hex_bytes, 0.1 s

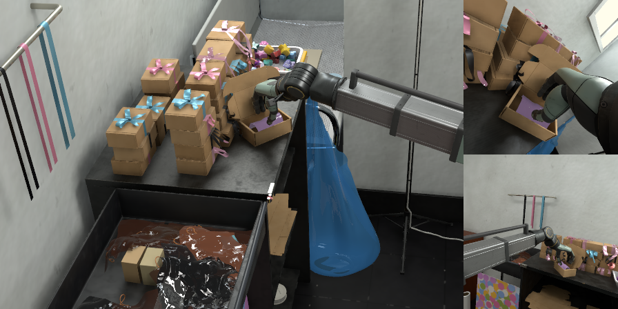R 1 1122 1771, -13 97 21, -51 -24 83, 33, tips 15 23 124, 21 71 125, 4 71 125, -12 70 122. Camera 1183, -5 57 82, 100 8 0

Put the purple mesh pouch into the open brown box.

800802786800800800ABA800800800800800800800800800800800800
